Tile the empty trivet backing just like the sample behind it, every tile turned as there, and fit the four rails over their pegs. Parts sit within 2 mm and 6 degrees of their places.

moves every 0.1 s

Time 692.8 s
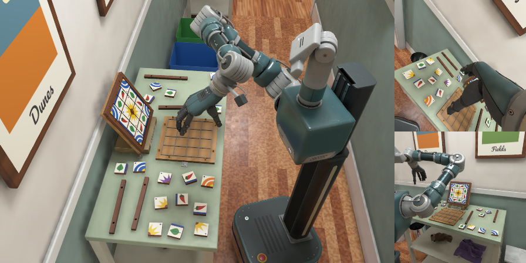C547 R506696436501600500403501474096t515488623i521606624m504606625r487607622l472604602e513661523

R501500499
Rm500498500
Ri498500500m500481499r500489501l500498501
Ri496500500m500456485r500458494l502476507
Ri495500500m502445462r502437467l506446496
Rm502458456r503449447l507439468
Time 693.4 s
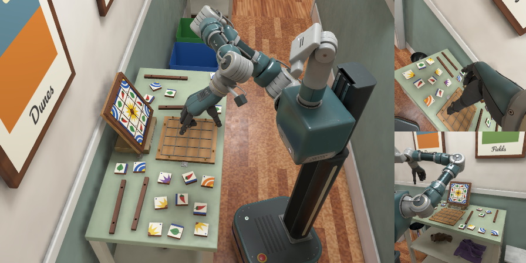C547 R506696436501600500403501474076t515488623i517605624m505553600r488551603l476563606e513661523

Ri498500500m502482468r502476456l505461455
Rr501496479l501489465
Rm500499494l500501483
Rm500500496r500500498
R502497499r500501496l501500497
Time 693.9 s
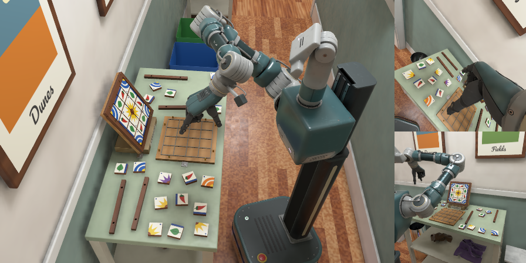C547 R506696436501600500403501474072t515488623i516605624m506544575r490539569l478539561e513661523

R502491499e500492501
R502483499r500500498e500484501
R502476499r500500499e500479501
R502474499e500478501
R501474499e500478501
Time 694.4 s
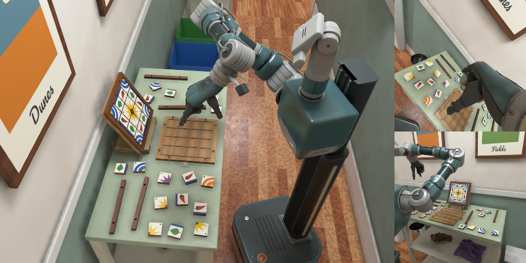C547 R506685436501600500403501474072t515488623i516605624m506544575r490540566l479539560e513653523

R501478499e500479501
R502479499e500480501
R502480500e499480501
R502478500e499479501
R501479499e499479501
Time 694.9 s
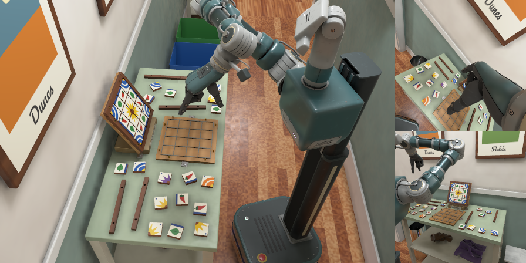C547 R506675436501600500403501474072t515488623i516605624m506544575r490540566l479539560e513641523

R501483499e499480501
R502490499e499487501
hold
hold
hold
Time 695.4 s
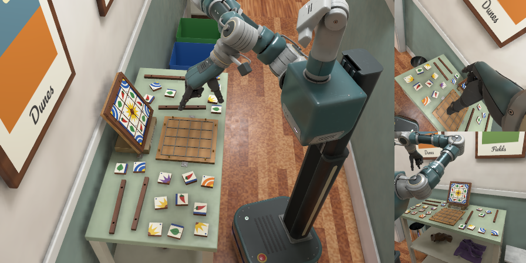C547 R506671436501600500403501474072t515488623i516605624m506544575r490540566l479539560e513636523

R501499499
hold
B499497496
B496489486
B491478473
B485467460
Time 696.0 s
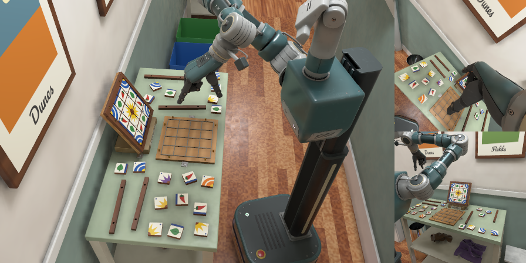C547 R505671442501600500403501477072t515488623i516605624m506544575r490540566l479539560e515636531

B481459449
B479454442
B478452440
B478453441
B480456445
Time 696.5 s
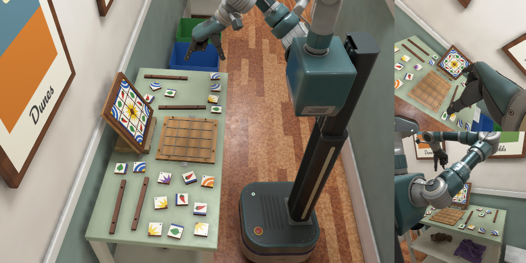C547 R509671494501600499400501499072t515488623i516605624m506544575r490540566l479539560e536636572

B483462452
B487471463
B492482476
B497493490
hold
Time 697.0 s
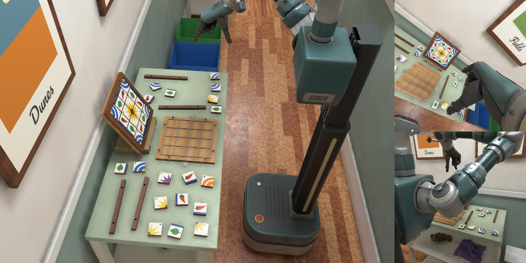C547 R514671515501600499400501509072t515488623i516605624m506544575r490540566l479539560e551635593

hold
hold
hold
hold
hold
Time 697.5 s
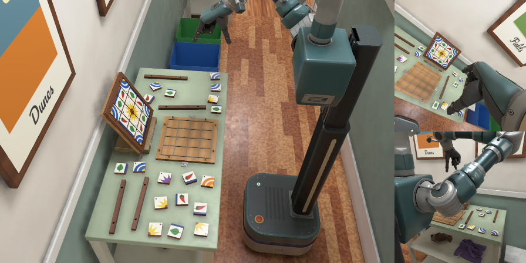C547 R514671514501600499400501509072t515488623i516605624m506544575r490540566l479539560e551636594

hold
hold
hold
hold
R501501499
R497507500500501500500
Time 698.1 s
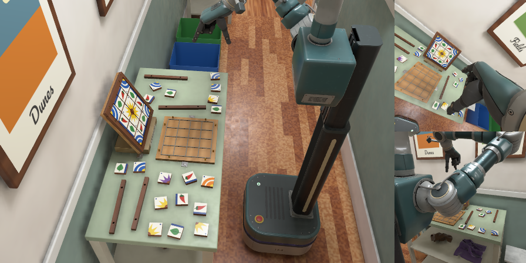C547 R514671514501600499400501509072t515488623i516605624m506544575r490540566l479539560e551636594

R491519502500503501500
R485534505500505501500e487522505
R483548507500505502500e483531507
R483560508500506502500e481538508
R487568507499505502500e482543508
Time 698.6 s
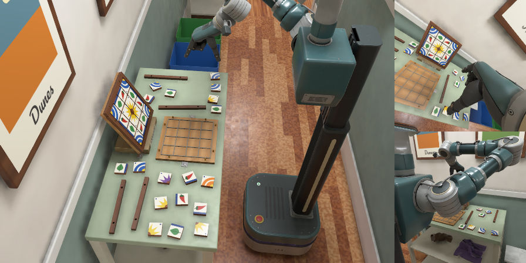C547 R506694518499600499402499518072t515488623i516606624m506544575r490540566l479539560e544647596

R494572505498504502500e484548508
R503573503497503502500e487551507
R511571501496502502500e491551508
R517564498495501501500e495547508
R521554496494500500500e499543508
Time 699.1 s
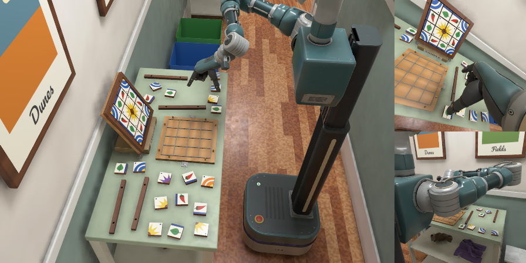C547 R509730519497600493402498522072t515488623i516606624m506544575r490540566l479539560e538672599

R522543494494499500500e501536506
R520532494495499500500
R515521496497500500500
R508510497498500500500
hold
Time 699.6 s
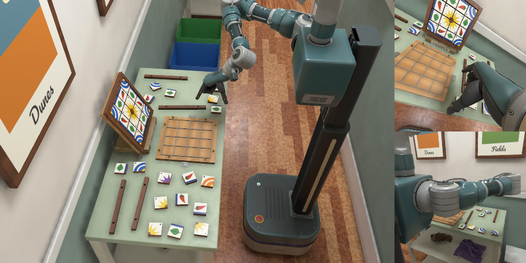C547 R516743517497599486402500521072t515488623i516606624m506544575r490540566l479539560e538685601

hold
hold
hold
R501499499
hold
R502499498
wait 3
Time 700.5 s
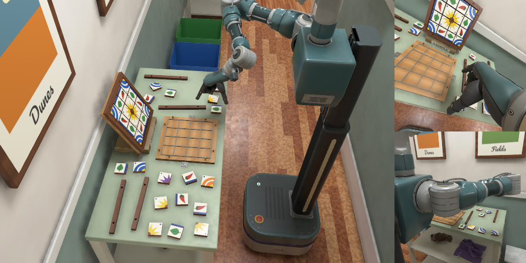C547 R516743517497599486402500521072t515488623i516606624m506544575r490540566l479539560e538685600

R494506509t500505501i500495501
R487513519t500511501i500490501
R485520530t500512501i500489501
R488523533t500511500i499487496
R494520527t500510494i499487488
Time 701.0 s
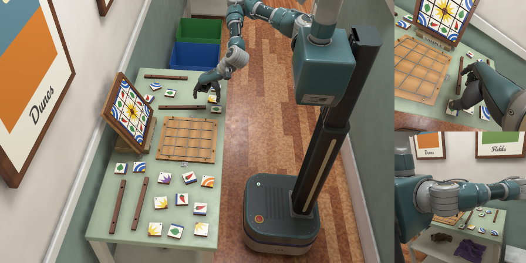C547 R511749526497599486402500521055t515499624i516594625m506544575r490540566l479539560e547688611

R499514517t500512487i500487484
R502510511t501513490i500495498l500500499
R503509511501499500500t500515496i501489499m500500497r500500498l500500498
R504509511t500501494i501499496m500499500r500500499l500500499
R505509511500500500500t500504496i501496497m500500499
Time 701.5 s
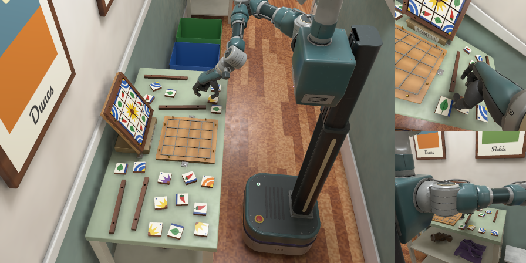C547 R511756535497599487402500520026t516519614i515575615m506544573r490540565l479539559e554691617

R506509510t501511494i502490498m500500498r500501498l500500498e513501509
R507509510t500498500i500501499m500500501r500500501l500500501e513500509
R508509510t500503499i501495496m500500499r500500499l500500499
R509509510t500495497i499505496m500500502r500500502l500500502
R509509509t500494498i499507499
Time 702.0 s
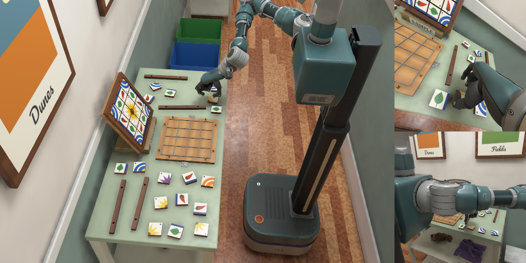C547 R514761541497599486402500520021t516522609i517571609m506544573r490540565l478539558e561692621

R509508508
R509508507
R509508506
R507507505
R505505503
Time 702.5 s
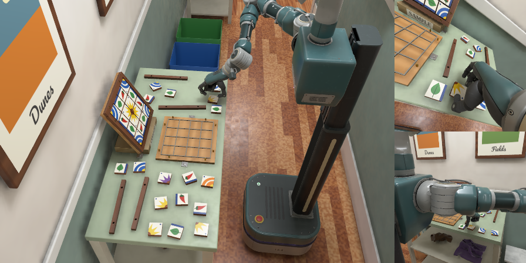C547 R518766546497599486402500520031t516515608i516579609m506544574r490540566l478539560e566694624

R503503501
R502502499500499500500
hold
hold
hold
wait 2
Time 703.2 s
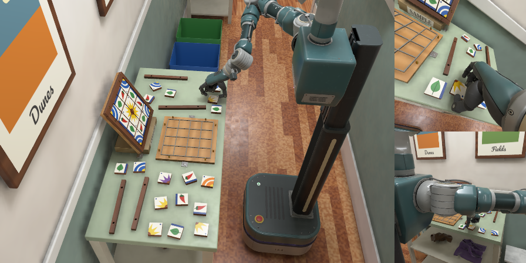C547 R519767547498599486402500519031t516515608i516579609m506544574r490540566l478539560e567694625

R501507501
R501514502
R502516501
R501513499t500502499i500497499
R501508498t501508499i501492499
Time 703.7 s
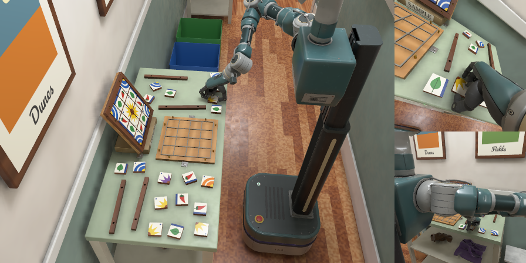C547 R519773547498599486402500519030t516516607i516578608m506544574r490540566l478539560e568697624

R501504499i500497500
R501501499t500504499i501496499m500500499r500500499l501500499
Rt500506498i501493497m500500497r500500497l501500497
Rt500509497i502489495
Ri501490497m500500497r500500497
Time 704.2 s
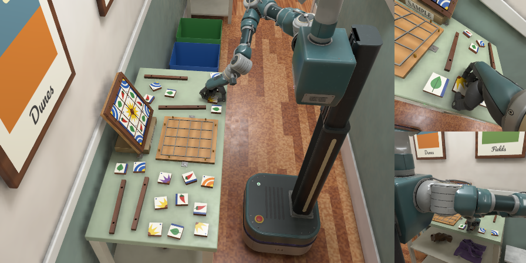C547 R519774547498599486402500519024t516520606i516574607m506544571r490540564l479539557e568698624

Rt501510497m500500497r500500497l501500498
Rm500500497l501500498
R501499499m500500497r500500497l500500498
R501495499t500510498m500500497r500500497l500500498e500494501
R501489498
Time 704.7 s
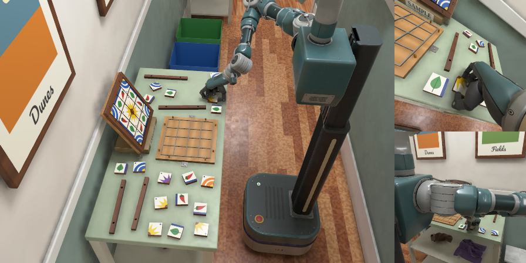C547 R519773547498599486402500519024t517520606i516574607m506544567r490540560l479539554e567697624

R499481495500499500500i502490497m501500497r500501497l500501498
R497476490501498500500
R492476476501497500500
R487479462500497500500m500501498r499501499l500501499e462495477
R484485454500498500500e454497469
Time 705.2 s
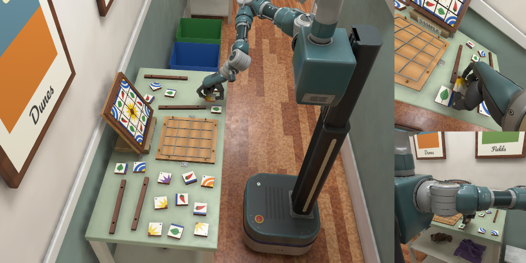C547 R515762536498599486401500515024t516520607i517574607m507544564r490541557l478541552e559694620

R483490452500498500500e455501463
R484495451500498500500r500501499l500501499e459504462
R484497452500498500500e463504460
R484500452500498500500e467505458
R483502452500497500500e472508458
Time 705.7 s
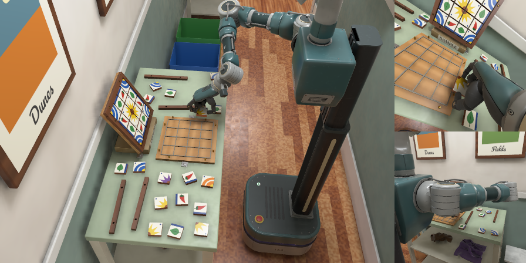C547 R506760511499599486401501512024t516520607i517574607m507545563r490542556l478542551e537695598

R484505454500497500500e476507458
R486506458
R490508468500498501500
R494508478500498501500
R497507488
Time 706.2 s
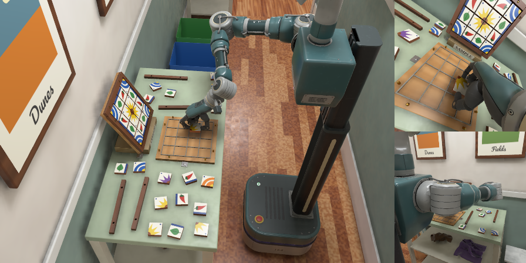C547 R500764495499599487400500508024t516520607i517574607m507545563r490542556l478542551e529699581

R499504495
R500502498
hold
R501500499
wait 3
Rt502510497i501490497r500501500
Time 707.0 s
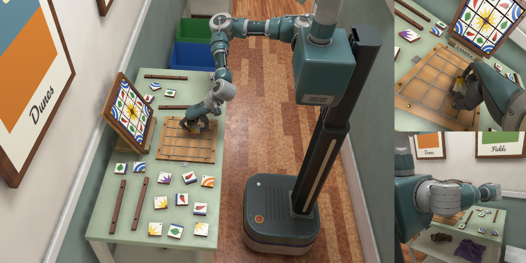C547 R500765494499599487400500508024t516520607i517574607m507545563r490542556l478542551e528700580

hold
hold
R500504499505501502500
R499509499510503505500
R499512498509503505500
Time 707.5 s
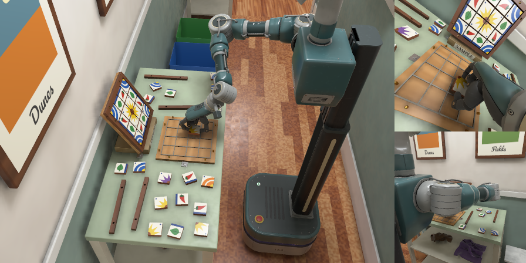C547 R499767494496600493401496509024t517520607i517574607m507545563r490543556l478542551e527701576

R499512499505501503500
R499508501e499501495
R500503499
R501501496498500500500
R502500495496500500500
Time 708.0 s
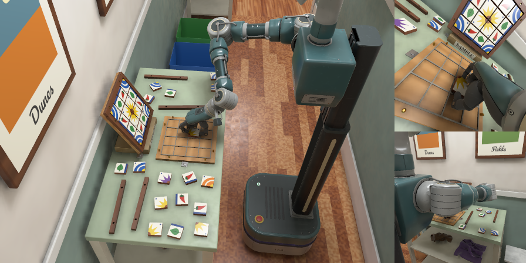C547 R499770494493600497401493510024t518520606i517574607m507545563r490543556l478542551e526702574

R504500497494500499500
R506501499494500498500t501508498i501492498
R504501499496500497500t500502499i500497499
R501501499498500496500t500499500i500501500
Rt500498500i500501500
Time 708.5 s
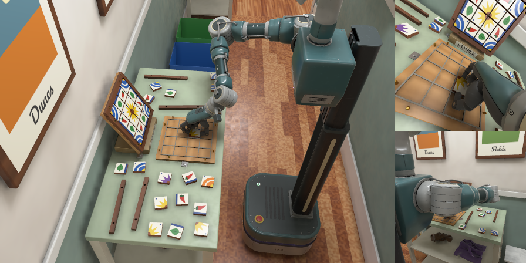C547 R500770493497599489401498511025t516520606i516575608m507545563r490543556l478542551e528703577

R500500500t500497501i500501500
R500498500t499497501i500502500
R500497499t500496501i499503502
R500497499t500497501i499503501m500500501r500499501l500500501
Rm500499505r500498503l501498503
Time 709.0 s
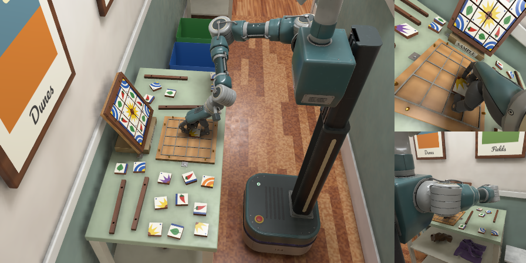C547 R500770493498599488401499511031t516515607i516578609m507545563r490543556l478542551e528703577

Rm500498507r500499503l501497504
Rm500498507r500498506l500499503
R501499499m499500506r500499505l500499502
R501493499r500500504l500500502
R500487501501499500500m500501503r500500502
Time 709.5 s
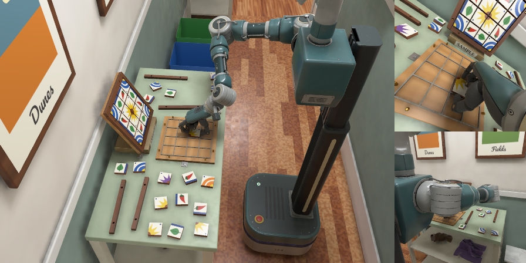C547 R500769494498599489401499511032t516514608i516580609m506543573r490540563l478539556e528702578

R495481508500495500500r500500502l500500502e502483513
R489479517500492500500r500500502
R482482531500491500500r500500502l500500502
R476489541500490500500
R472494546500490500500e523485542
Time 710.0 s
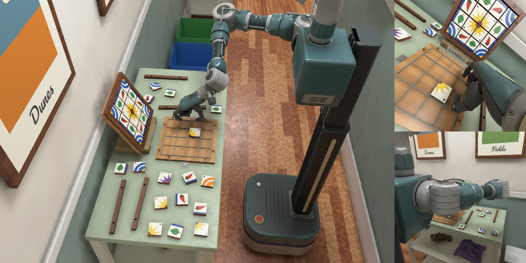C547 R492760506499599489400499498032t516514608i516580609m506544574r490540566l478539558e533694592

R472497546499490500500l501500501e523485536
R472498545499490500500
R472499545500490500500
R472500545500490500500
R472501545500490500500
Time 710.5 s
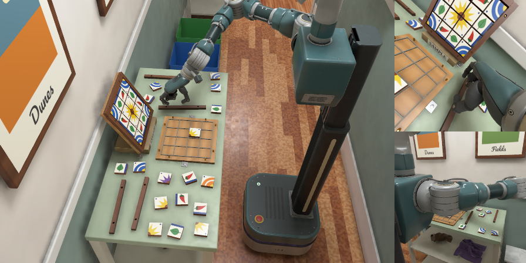C547 R478760527502599488402500482032t516514608i516580609m506544574r490540566l479539559e544687607

R472502546500490500500e510489511
R472503546500490500500e506491507
R472504545500490500500e504500504
R473505545500490500500
R474507542500489500500
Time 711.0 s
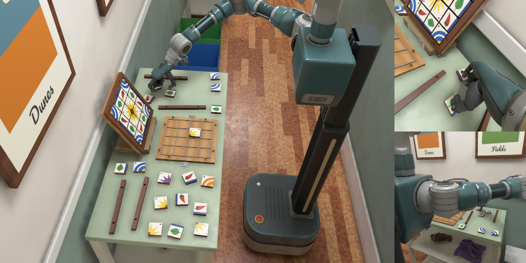C547 R462761554505599488407500463032t516514608i516580609m506544574r490540566l479539559e547686611

R477509538500489500500
R482509529500490500500
R488508520500491500500
R495506509500494500500
R499504502500497500500
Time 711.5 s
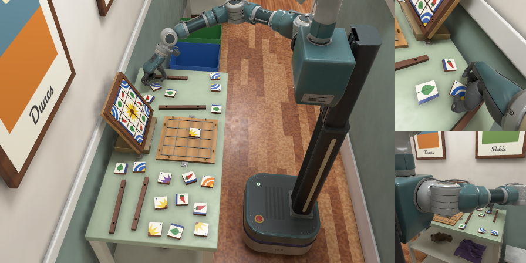C547 R453766568507599488414500449032t516514608i516580609m506544574r490540566l479539559e545695608

R501502499
hold
hold
R501499499
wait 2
R501507500
R501514502
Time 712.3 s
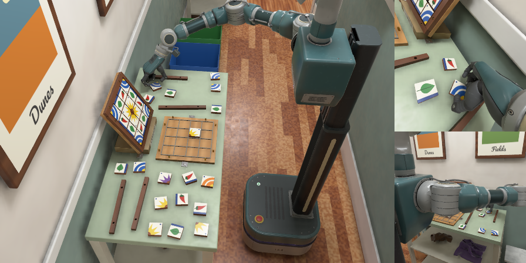C547 R453768569507599488414500448032t516514608i516580609m506544574r490540566l479539559e545696608

R501516501
R501511500t500503499i501497499
R502507499t500509499i501491499
R501503499t500508500i500496500
R501501499t500503499i500497499m500500499r500500499
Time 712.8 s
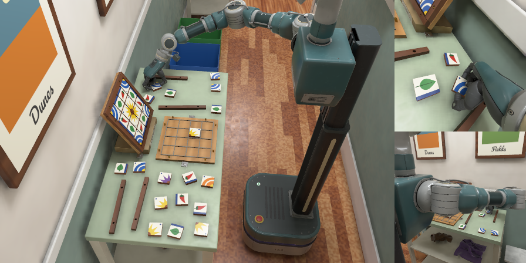C547 R453773569508599488414500448025t516519607i516575608m506544574r490540566l479539559e545700606

Rt500506498i501494497m500500497r500500497l500500498
Rt501509497i502490496
Rm500500497r500500497l501500497
Rt501510497i502490497m500500497r500500497
Rm500500497r500500497l501501498
R501498499m500500497r500500497l500500498
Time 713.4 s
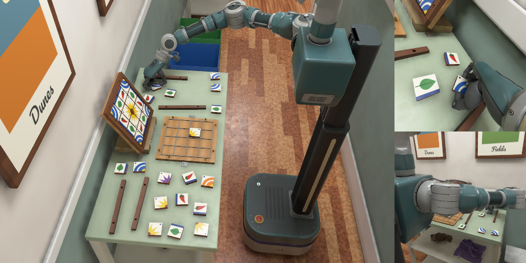C547 R453774569508599488414500448024t517520606i517574607m507544569r490540562l479540556e545700606

R501494499t500509498m500500497r500500497l500500498
R502489498
R505481495500503501500i501490497m500500497r500501497l500501498e503485507
R510476489500507500500
R521476477500510500500
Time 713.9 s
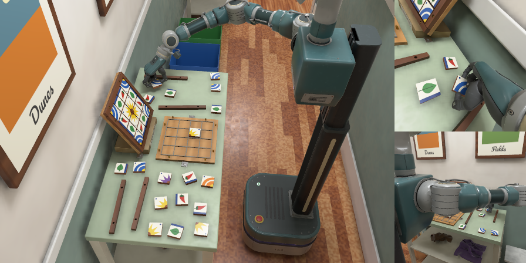C547 R454767567507599488412500452024t516520607i517574607m507544565r491541558l479541553e546694610

R532481465500510500500m500501498r499501499l500501499
R538486459500509500500
R539489457500510500500
R540494457500510499500t501510497r500501499l500500499
R540496457500510499500
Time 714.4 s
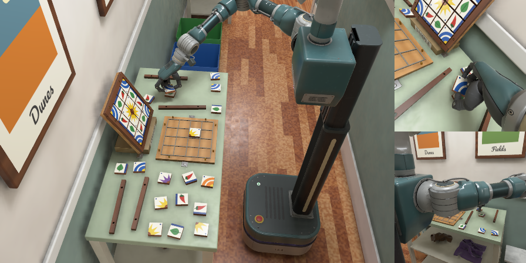C547 R472760548504599487405500468025t516520607i517574607m507545563r490542557l478542552e551682614

R539497458500510500500
R538497458500510500500
R538499457500510500500e488510489
R539501457500510500500e483511483
R539502457500509500500e481514480
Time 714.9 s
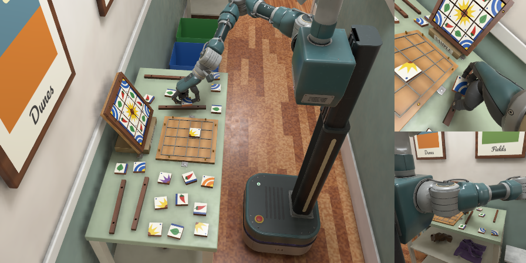C547 R492760526502599487401500485024t516520606i517574607m507545563r490542556l478541551e546687610

R538503458499509500500e479517475
R537506460499510500500e477519470
R534507463500510500500e477520468
R527507471500509499500e481517468
R519507479500508499500
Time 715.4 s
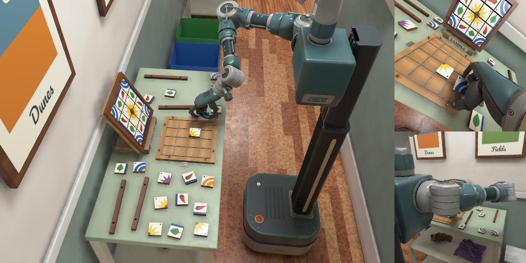C547 R510763507500599486400500502024t516520606i517574607m507545563r490542556l478541551e535697595

R510507489500505500500
R505505495500503500500
hold
hold
hold
hold
